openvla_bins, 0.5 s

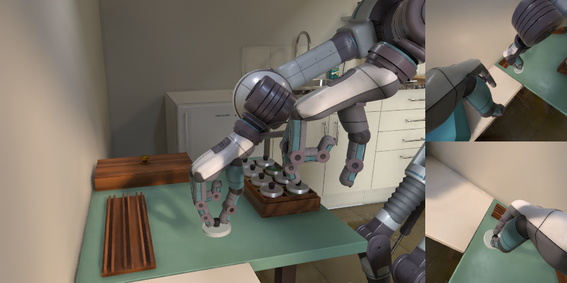R 7 150 693, 0 96 26, -97 7 -24, 1, tips 21 42 153, 24 72 155, 9 54 83. L 163 48 526, 0 96 28, 99 2 -10, 36, tips 21 -19 153, 21 -97 155, 9 -55 92. Base. Camera 1196, -1 -96 -28

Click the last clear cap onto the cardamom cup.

163 88 188 129 128 128 0 129 128 128 128 128 128 128 130 124 128 128 128 128 128 128 77 128 128 128 128 128 128 128 128 128 128 128 128
